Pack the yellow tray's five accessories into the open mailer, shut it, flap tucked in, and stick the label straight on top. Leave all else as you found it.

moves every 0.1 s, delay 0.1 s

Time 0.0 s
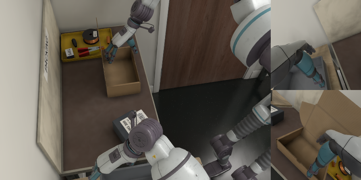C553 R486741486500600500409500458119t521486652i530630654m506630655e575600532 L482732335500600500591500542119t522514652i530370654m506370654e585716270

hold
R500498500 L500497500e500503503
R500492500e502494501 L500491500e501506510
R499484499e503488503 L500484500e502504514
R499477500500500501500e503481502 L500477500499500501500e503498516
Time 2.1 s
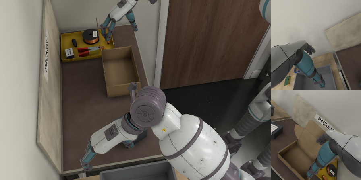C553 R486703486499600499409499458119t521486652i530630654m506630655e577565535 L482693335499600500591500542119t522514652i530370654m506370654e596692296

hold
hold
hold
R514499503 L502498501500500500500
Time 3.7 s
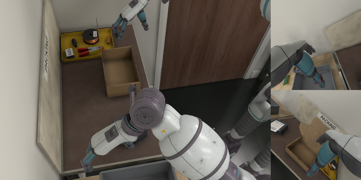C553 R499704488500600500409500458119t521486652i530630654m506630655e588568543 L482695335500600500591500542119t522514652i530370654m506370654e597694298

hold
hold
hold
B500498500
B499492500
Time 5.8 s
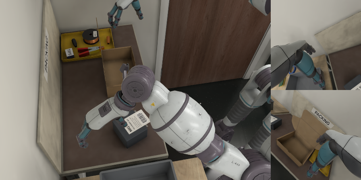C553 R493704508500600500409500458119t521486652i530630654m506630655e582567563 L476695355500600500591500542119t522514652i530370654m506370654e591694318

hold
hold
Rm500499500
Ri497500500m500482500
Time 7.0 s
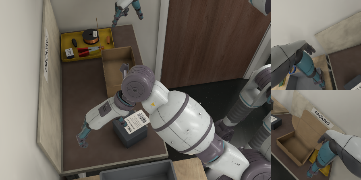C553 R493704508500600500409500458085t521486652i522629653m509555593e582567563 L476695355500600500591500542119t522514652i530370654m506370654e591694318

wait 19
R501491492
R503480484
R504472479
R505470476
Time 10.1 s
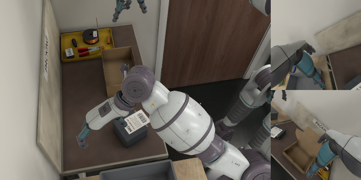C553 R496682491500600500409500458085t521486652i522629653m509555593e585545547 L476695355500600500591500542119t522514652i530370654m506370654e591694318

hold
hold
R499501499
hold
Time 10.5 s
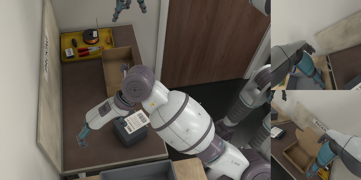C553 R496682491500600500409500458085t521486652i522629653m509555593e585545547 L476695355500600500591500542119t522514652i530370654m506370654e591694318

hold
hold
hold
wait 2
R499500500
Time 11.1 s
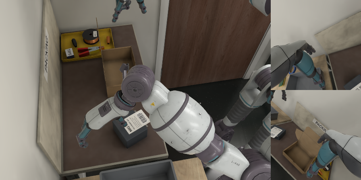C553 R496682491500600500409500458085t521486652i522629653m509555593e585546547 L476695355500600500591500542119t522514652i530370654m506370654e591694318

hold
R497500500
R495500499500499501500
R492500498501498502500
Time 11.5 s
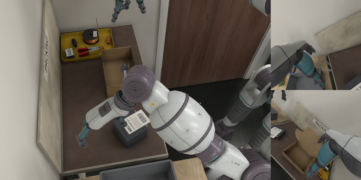C553 R495682491500600500409500458085t521486652i522629653m509555593e584546546 L476695355500600500591500542119t522514652i530370654m506370654e591694318

R490499497501498503500
R488499497501499503500e497513511
R485498497501499503500e496516513
R482498497501498504500
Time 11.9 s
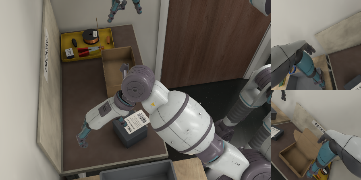C553 R490682490496600501410497456085t521486652i522629653m509555593e583549549 L476695355500600500591500542119t522514652i530370654m506370654e591694318

R480497495501498505500
R479497496501498505500e495524517
R477495496501498506500e495527518
R475494496501498506500e495529519
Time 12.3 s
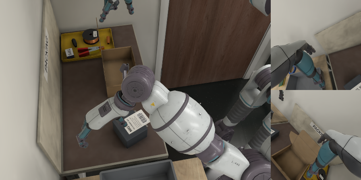C553 R481680488490599503412492453085t521486652i522629653m509555593e580557555 L476695355500600500591500542119t522514652i530370654m506370654e591694318

R474493497502499506500e494532519
R473493498502500506500e493535519
R472491499501500507500e494537519
R471490500501500507500e494538518
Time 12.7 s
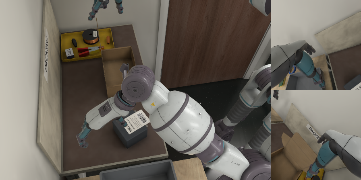C553 R469677487481598505414486451085t521486652i522629653m509555593e577569562 L476695355500600500591500542119t522514652i530370654m506370654e591694318

R471491502501501507500e493542517
R471491504501502506500e493544516
R472489506501502506500e495544515
R472489508501503505500e494546513
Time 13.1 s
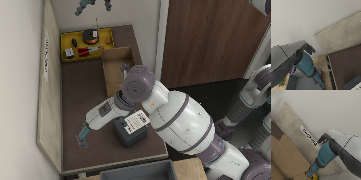C553 R456673488473596507415479452085t521486652i522629653m509555593e574586569 L476695355500600500591500542119t522514652i530370654m506370654e591694318

R473490511501504505500e494547511
R475492514501504504500e493548508
R477493516501504503500e495548507
R478495519501505503500e495549505
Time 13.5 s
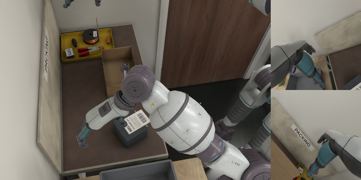C553 R444669493468594509414475456085t521486652i522629653m509555593e571605573 L476695355500600500591500542119t522514652i530370654m506370654e591694318

R480498521500506502500e495549502
R483500522500506500500e496547500
R485501523500505499500e496546498
R488506525499505499500e497546496
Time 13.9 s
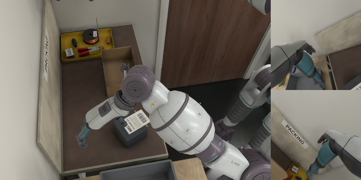C553 R436668502468594512411474464085t521486652i522629653m509555593e569626574 L476695355500600500591500542119t522514652i530370654m506370654e591694318

R491511526499506498500e497545494
R493512526499506497500e499545493
R495515525499505496500e498542491
R496517524498504495500e499539490
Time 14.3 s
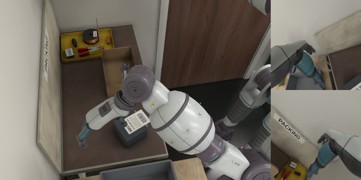C553 R433672513473596512407477471085t521486652i522629653m509555593e568645572 L476695355500600500591500542119t522514652i530370654m506370654e591694318

R499520522498504495500e499537489
R501522520498504494500e499536488
R503523519498503494500e500533488
R503522517498503494500e500530488
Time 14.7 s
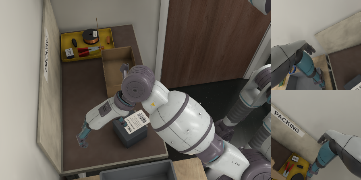C553 R433682522482598509404484477085t521486652i522629653m509555593e568662567 L476695355500600500591500542119t522514652i530370654m506370654e591694318

R505522515498503494500e501528488
R506524513497502494500e501527488
R506522511497501495500e501523489
R506521509498501495500e501520489
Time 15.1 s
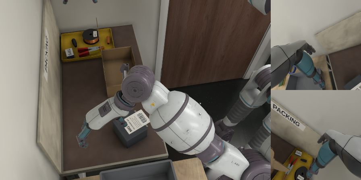C553 R435691528490599505402491481085t521486652i522629653m509555593e569675562 L476695355500600500591500542119t522514652i530370654m506370654e591694318

R506519508498501495500e501518490
R505517506498500496500e500515491
R505516505498500496500e500513492
R504511504499500497500e500510493
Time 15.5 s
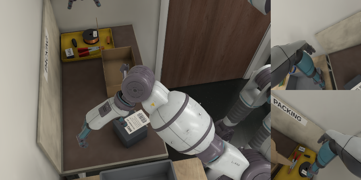C553 R438700531497600502402497481085t521486652i522629653m509555593e569683558 L476695355500600500591500542119t522514652i530370654m506370654e591694318

R503509502499501498500e500507495
R502506501e500504497
R501504501500500499500e500502499
hold
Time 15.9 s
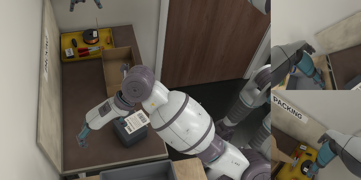C553 R439703532499600500402499482085t521486652i522629653m509555593e570687556 L476695355500600500591500542119t522514652i530370654m506370654e591694318

R500501500
hold
hold
hold
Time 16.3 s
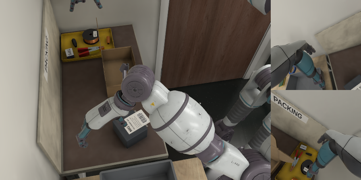C553 R439703532500600500402500482085t521486652i522629653m509555593e570687556 L476695355500600500591500542119t522514652i530370654m506370654e591694318

hold
hold
R499513506t500502501i500498501
R498528512
R498538516
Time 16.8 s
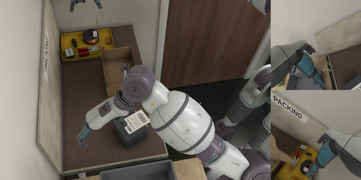C553 R439705533500600500402500482085t521486652i522629653m509555593e570687555 L476695355500600500591500542119t522514652i530370654m506370654e591694318

R497540518
R497542518
R497543518
R497543519
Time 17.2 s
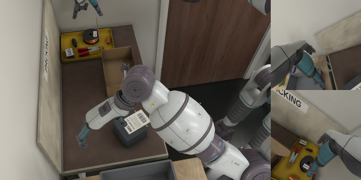C553 R438722540500600500402500482082t522488652i522627654m509555593e573692554 L476695355500600500591500542119t522514652i530370654m506370654e591694318

R497542518
R497536515
R498527512
R499514506
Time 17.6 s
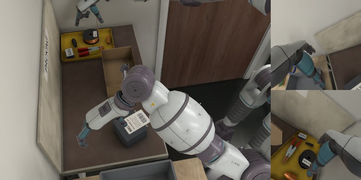C553 R436739548500600500402500482082t522488652i522627654m509555593e574696551 L476695355500600500591500542119t522514652i530370654m506370654e591694318

R500504501
R500499500
hold
R500503500
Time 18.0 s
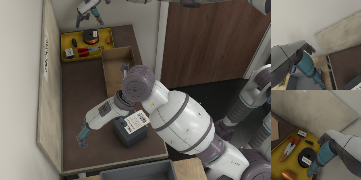C553 R436743549500600500402500482082t522488652i522627654m509555593e574697550 L476695355500600500591500542119t522514652i530370654m506370654e591694318

R498514498
R497526496
R497532496
R498531497
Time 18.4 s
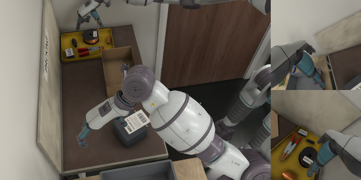C553 R436749549500600500402500482082t522488652i522627654m509555593e573699548 L476695355500600500591500542119t522514652i530370654m506370654e591694318

R499525499
R500517500
R500508500
hold
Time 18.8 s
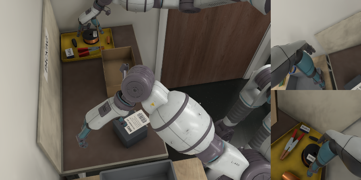C553 R435759548500600500402500482082t522488652i522627654m509555593e572702545 L476695355500600500591500542119t522514652i530370654m506370654e591694318

hold
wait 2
R500501500t500505501i500498501
Rt500508501i500494501
R500501500t500511501i500491501
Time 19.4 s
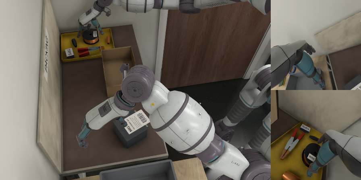C553 R435760548500600500402500482082t522489653i522627654m509555593e572702545 L476695355500600500591500542119t522514652i530370654m506370654e591694318

Rt500510500i500491500 L501500501500500501500
Rt500497500i500497499 L506500508499503504500e508502491
Rt500508502i500493501m500500498 L513500516498506508500e516507487
Rt500520503i501480503m500499496 L519499522498508512500e522515489
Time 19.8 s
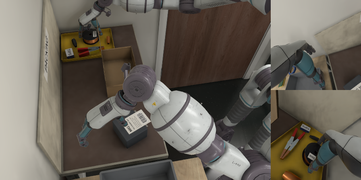C553 R435761548500600500402500482067t522498655i522616656m509555593e572702545 L477695356497600500591503541119t522514652i530370654m506370654e593694317

R501497500t501535503i502469502 L522498525498508514500e525520492
R502490499500498500500i502469501m500500496 L522499526498509514500e526520493
R505480498500496500500t501531501i502468500m500500496 L521499526498509514500e526518493
R518469494500495500500m500500496 L521500526498509514500
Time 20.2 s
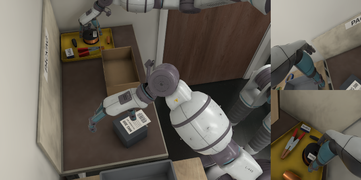C553 R436760548500600500402500480064t522500655i522614657m509554589e573702545 L485694367478597498593522529119t522514652i530370654m506370654e603702313

R535466488500493500500m500500496 L522500525498509514500
R547469484500493500500m500500496 L523500525498509514500
R551475482499493500500 L523499525498509514500
R551480480499494499500m500500496 L522501525498509514500
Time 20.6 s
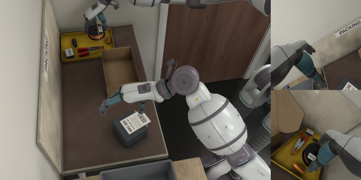C553 R448747543499600501404500472063t522500655i522613657m509554584e585701554 L493693378457590498589542516119t522514652i530370654m506370654e614709311

R548481478499494499500 L520501524498509514500e527513495
R544482471499492499500 L520502525498510514500e526512496
R540484464500491499500m500501498 L520502524498509514500e526513498
R532485457500490499500 L518502521498508511500e523512500
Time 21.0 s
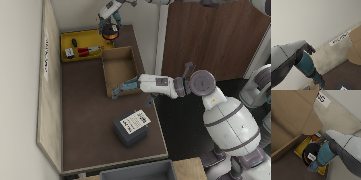C553 R469740533499600500407499462064t522500655i522613657m509554580e603703559 L501693389439579502580561502119t522514652i530370654m506370654e625715309

R523487450499488499500e505503498 L513500515498506509500e517508501
R513492446499487498500 L506501508e510504500
R506496443499487498500 L501503503
R500496442499487499500 L499501500
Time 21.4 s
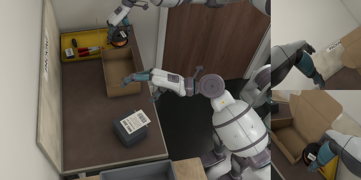C553 R480735513499600501415500448064t522500655i522613657m509555578e607704559 L507693396430571505571571494119t522514652i530370654m506370654e633719309

R500497443499486500500
R500497443499486500500
R500496442499487500500e471503486
R499496442499487500500e470505483
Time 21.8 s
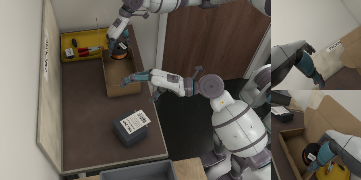C553 R480734489500600501427500432064t522500655i522613657m509555578e597704556 L506693396430571506571570494119t522514652i530370654m506370654e633719309

R499498444499487500500e471506481
R499503456499490500500
R499507470499493500500 L500499500500501501500
R500505485
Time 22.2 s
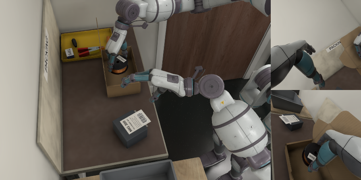C553 R480735466500600501440500420064t522500655i522613657m509555578e585706549 L506693396430571506571570494119t522514652i530370654m506370654e633719309

hold
hold
L501500500
R500502500
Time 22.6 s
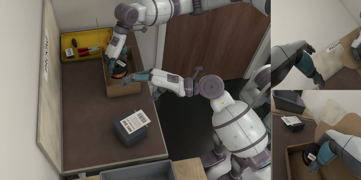C553 R480736463500600500443500418064t522500655i522613657m509555578e584707547 L506693396429570506570571494119t522514652i530370654m506370654e633719309

R501517501
R502534501
R501545501
R500545501
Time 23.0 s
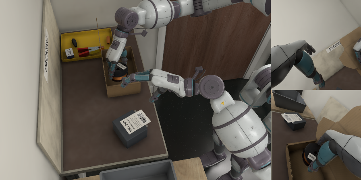C553 R480744463500600500442500418064t522500655i522613657m509555578e586709546 L507693396429571506570571494119t522514652i530370654m506370654e633719309

R501534500
R501519500
R500506500
hold
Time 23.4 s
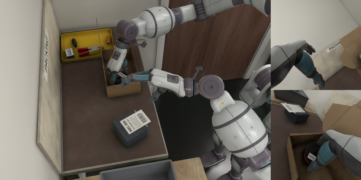C553 R480760463500600500443500418064t522500655i522613657m509555578e589713543 L506693396429571506570571494119t522514652i530370654m506370654e633719309

hold
hold
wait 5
R501500499t500516501i501484501
R501501499t499500500i500499500
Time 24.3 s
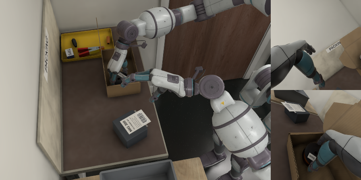C553 R480760463500600500443500418064t522500655i522613657m509555578e590713543 L507693396429571506570571494119t522514652i530370654m506370654e633719309

Rt500499500i500501500
R500498500
R500490500t501501500i500500501
R500479500t501500500i500500501e496496503
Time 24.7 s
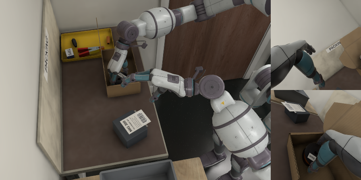C553 R480760463500600500442500418068t522497655i522616656m509555578e590713543 L507693396429571506570571494119t522514652i530370654m506370654e633719309

R500466500t500498500i500502500e493493505
R500460500t500495499i500505499m500499504e490489507
R499462500t500494499i500509498m500500507e490489507
R500471500t500494499i500508498m500501509e491491505
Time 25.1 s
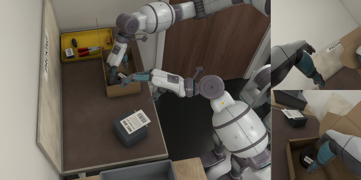C553 R480747463500600500442500418071t522495654i522618656m509555579e587710545 L507693396429571506570571494119t522514652i530370654m506370654e633719309

R500485500i500506498m500500508e495495503
R500494500t499497499i499504499m500500507e498498500
Rm500499505
hold
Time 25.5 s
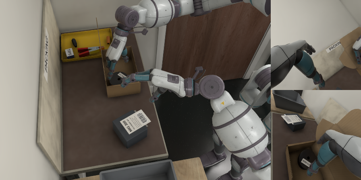C553 R480740463500600500442500418079t522490653i522624655m509555590e585708547 L507693396429571506570571494119t522514652i530370654m506370654e633719309

Rt500499500
Ri500501500m500500501
hold
hold
R500499517500503500500t500503501i500499501
